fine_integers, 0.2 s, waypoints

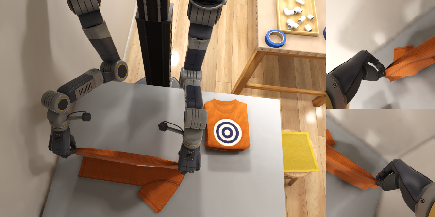R 552 -229 960, 0 0 -100, 100 0 0, 0, tips 15 36 125, 21 50 126, 4 51 126, -13 47 121, -28 49 109. L 553 204 960, 0 0 -100, -100 0 0, 0, tips 16 -38 126, 22 -52 126, 9 -52 126, -12 -47 122, -28 -49 109. Base. Camera 717 161 1890, -38 -6 -92, -13 99 -1
55154,-22929,96002,22196,22220,5,12,1500,3562,12498,2132,5045,12571,419,5102,12623,-1251,4677,12136,-2792,4920,10869,55272,20352,96013,-22197,22202,-13,0,1637,-3763,12551,2156,-5241,12629,880,-5230,12577,-1241,-4659,12200,-2778,-4886,10871,0,0,0

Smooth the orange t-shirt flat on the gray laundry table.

54074,-22928,95039,22209,22220,-30,0,2191,8169,9735,1789,2326,11091,515,3631,11785,-1245,4809,12203,-2788,4925,10869,54207,20257,95044,-22226,22223,14,0,2215,-8596,9577,1799,-2374,11107,521,-3866,11745,-1240,-4652,12200,-2777,-4891,10870,1,-1,0
